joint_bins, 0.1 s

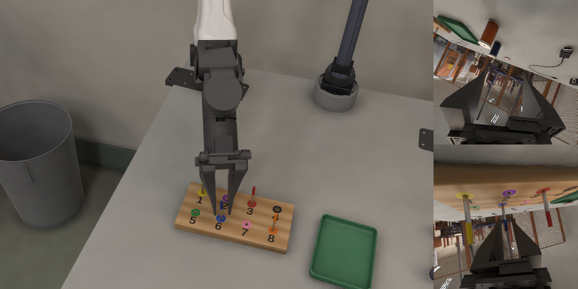R joints 24 4 133 -10 89 -1, 441 -125 902, 73 34 -59, -43 90 0, 22. L joints -33 -42 149 30 48 -20, 290 328 955, 79 -29 -54, 19 96 -22, 75. Camera 903 18 1539, -67 -23 -71, -35 94 3

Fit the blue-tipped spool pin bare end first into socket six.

128 128 128 130 128 128 74 128 128 128 128 128 128 255
